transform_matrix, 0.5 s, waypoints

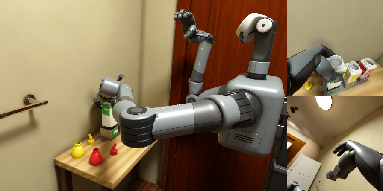R 368 -40 572, -4 95 -32, 12 32 94, 68, tips 17 4 124, 27 89 125, 6 89 125, -16 89 121. L 679 101 183, 6 -66 -75, -100 -9 0, 53, tips 17 -12 124, 27 -81 125, 6 -82 125, -16 -81 121. Base. Camera 17 837 521, 51 -82 -28, -84 -54 4
right matrix: -0.992 0.116 -0.042 0.368 -0.002 0.323 0.946 -0.040 0.124 0.939 -0.320 0.572; gripper: 0.068; thumb: 0.017 0.004 0.124; index: 0.027 0.089 0.125; middle: 0.006 0.089 0.125; ring: -0.016 0.089 0.121
left matrix: 0.066 -0.996 0.064 0.679 -0.742 -0.092 -0.664 0.101 0.667 -0.003 -0.745 0.183; gripper: 0.053; thumb: 0.017 -0.012 0.124; index: 0.027 -0.081 0.125; middle: 0.006 -0.082 0.125; ring: -0.016 -0.081 0.121
base: 0.000 0.000 0.000

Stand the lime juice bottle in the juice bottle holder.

right gripper: 0.069; index: 0.028 0.088 0.125; ring: -0.017 0.089 0.121
left matrix: 0.064 -0.996 0.063 0.679 -0.745 -0.089 -0.661 0.101 0.664 -0.005 -0.747 0.129; gripper: 0.038; thumb: 0.019 -0.031 0.121; index: 0.026 -0.070 0.124; middle: 0.006 -0.077 0.124; ring: -0.016 -0.078 0.121
